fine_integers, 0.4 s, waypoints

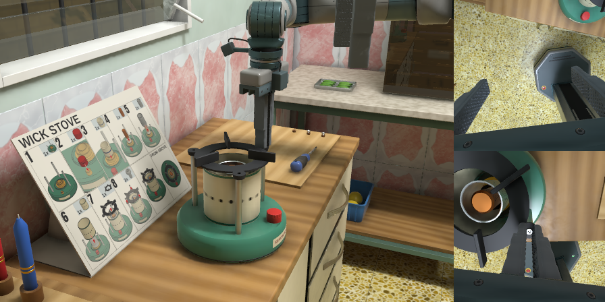R 546 -51 1051, 0 0 -100, -49 -87 0, 10. L 435 274 1318, 0 0 -100, 0 -100 0, 128. Base. Camera 563 993 1455, 6 -92 -38, -100 -6 0
54582,-5130,105101,30350,-8018,-5,953,43547,27441,131838,31412,8,-33,12800,0,0,0

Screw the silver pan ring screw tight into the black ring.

54586,-5159,105074,23660,-20614,-22,607,43549,27479,131829,31417,11,-18,12800,19,22,2
